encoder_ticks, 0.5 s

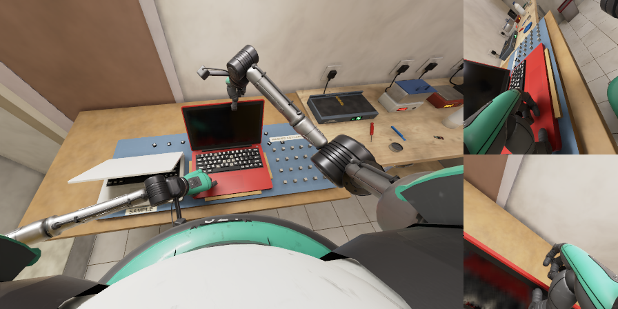R joints 43 15 -40 89 17 -87 38, 555 -65 1053, -6 -1 -100, 100 0 -6, 27, tips 16 18 107, 16 77 107, 6 43 74, -10 40 66, -21 39 59. L joints 24 56 -74 122 24 -38 2, 290 77 877, 20 7 -98, -35 94 -1, 13, tips 17 -27 106, 17 -66 107, 6 -43 74, -10 -40 66, -21 -39 59. Torso joints 420. Base. Head -7 58. Camera 69 -7 1465, 53 -6 -85, -11 -99 0
2536,2214,1590,3062,2242,1058,2482,27,16,18,107,16,77,107,6,43,74,-10,40,66,-21,39,59,2325,2683,1202,3432,2322,1618,2075,13,17,-27,106,17,-66,107,6,-43,74,-10,-40,66,-21,-39,59,420,0,0,2048,1974,2703

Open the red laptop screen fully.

2545,2209,1593,3043,2244,1063,2476,25,15,17,106,16,72,107,6,44,74,-10,40,66,-21,39,59,2325,2680,1199,3426,2322,1611,2074,20,19,-25,108,15,-76,113,6,-43,74,-10,-40,65,-21,-39,59,419,0,0,2048,1975,2702
